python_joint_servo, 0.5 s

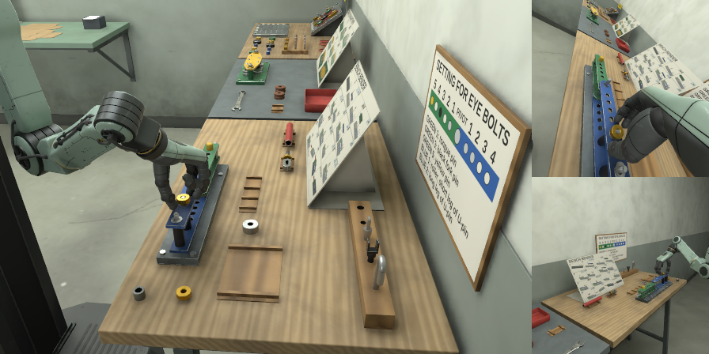R joints 30 7 115 41 -112 -67, 481 -85 115, 1 0 -100, 55 83 0, 38, tips 20 28 149, 31 85 150, 8 84 150, -13 49 79. Torso joints 740. Base. Camera 750 -856 626, -10 86 -50, 99 11 -1
arm.servo_j([0.518, 0.126, 2.005, 0.710, -1.962, -1.168])
arm.gripper.move(0.038)
arm.move_thumb(0.020, 0.028, 0.149)
arm.move_index(0.031, 0.085, 0.150)
arm.move_middle(0.008, 0.084, 0.150)
arm.move_ring(-0.013, 0.049, 0.079)
torso.move(0.740)
base.move(0.000, 0.000, 0.000)

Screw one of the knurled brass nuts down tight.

arm.servo_j([0.517, 0.129, 2.002, 0.710, -1.969, -1.163])
arm.gripper.move(0.026)
arm.move_thumb(0.020, 0.035, 0.149)
arm.move_index(0.031, 0.078, 0.150)
arm.move_middle(0.008, 0.078, 0.150)
